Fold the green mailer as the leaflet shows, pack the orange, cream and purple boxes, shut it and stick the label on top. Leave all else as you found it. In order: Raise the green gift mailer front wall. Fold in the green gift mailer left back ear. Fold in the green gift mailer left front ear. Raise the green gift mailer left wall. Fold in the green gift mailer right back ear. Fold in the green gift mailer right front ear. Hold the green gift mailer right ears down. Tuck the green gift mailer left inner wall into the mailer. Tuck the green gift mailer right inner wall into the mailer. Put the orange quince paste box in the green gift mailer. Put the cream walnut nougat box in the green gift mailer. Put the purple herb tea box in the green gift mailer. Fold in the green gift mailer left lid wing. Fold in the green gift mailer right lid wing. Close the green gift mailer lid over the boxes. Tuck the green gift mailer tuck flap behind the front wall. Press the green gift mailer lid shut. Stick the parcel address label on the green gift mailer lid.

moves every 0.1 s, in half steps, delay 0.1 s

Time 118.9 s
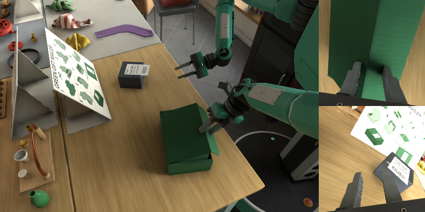C550 R512668442405523476467431564030e581615537 L535670364449586494585551511043e576565295

R458494459516482467500 L498480498502500484500
R447492450520476460500e456420463 L494478497502500484500
R442492443523472456500e442394439 L496478498502500484500e509488493
R447490446521474458500 L496480498503500486500e507492495
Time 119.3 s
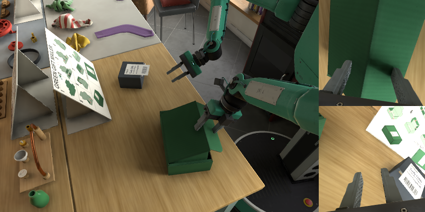C550 R503667434417546468444434550030e575604532 L535666363459591494590542511065e578562293

R459490453518478464500 L496484498503500490500
R468492460516482467500 L498488498501500494500
R468494462515484469500 L498488498501500494500
R472496459515484471500e463402379 L498486498501500494500
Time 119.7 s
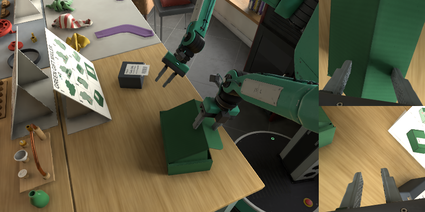C550 R493666424439570464421447530030e564581516 L533663363466594496593534512065e579561292

R475498449513484473500e463442393 L496486498500500496500
R482502442513486473500e462502427 L494486495500500496500
R487506438513486473500e456550457 L492486497500500496500
R490512421516480467500e443590452 L492486497500500496500
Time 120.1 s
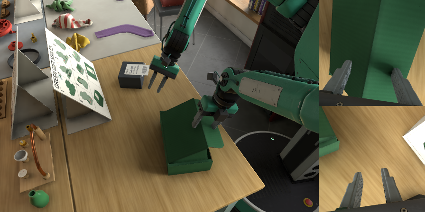C550 R487665414457584466410460516030e557569496 L532660363470595496595530512065e580561291

R489518394518476462500e433600412 L488482495500502498500
R493524377519476458500 L487482493500502498500
R498524371518476462500 L489484491
R505526382513482471500e468560352 L496488496
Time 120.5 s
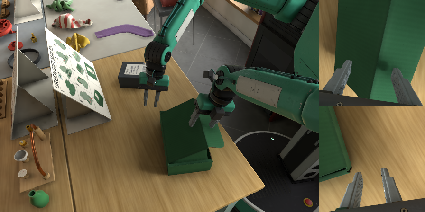C550 R484669394486595473401485498030e545586479 L529657362472596496595528511065e581561290

R513534397508490485500e481550373
R515538415505496494500e493544401 L502496502500500500500
R516538429e500536426
R518530448
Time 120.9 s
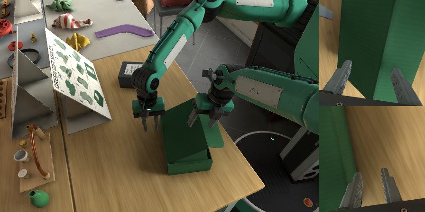C550 R486676371503598480401500488030e540597453 L529656361472596497595528511065e581560290

R522520466
R524514484
R523506496
R516500504
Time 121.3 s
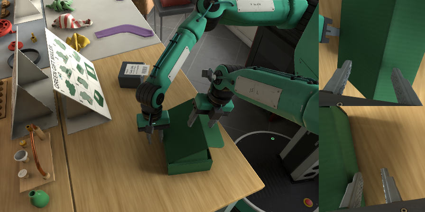C550 R490682363503598480401500488030e540599446 L529656361473596497595528511065e581560290

hold
hold
hold
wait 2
L502500502
